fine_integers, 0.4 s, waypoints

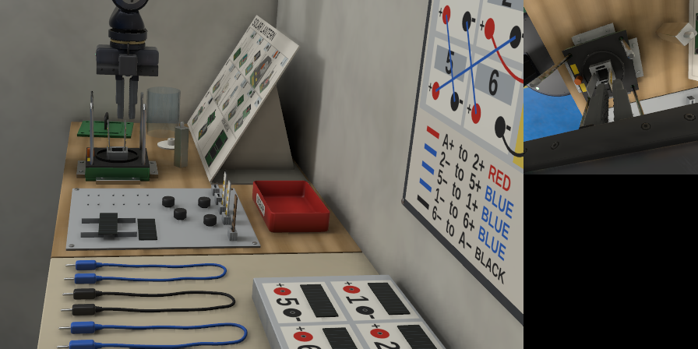R 456 28 917, -1 0 -100, 100 1 -1, 10. Base. Camera 425 -1413 1283, 19 93 -31, 98 -18 7
45595,2773,91742,-22055,-22314,104,967,0,0,0

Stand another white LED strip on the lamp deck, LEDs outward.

49744,-3311,97005,-21846,-22545,81,1667,0,1,-1
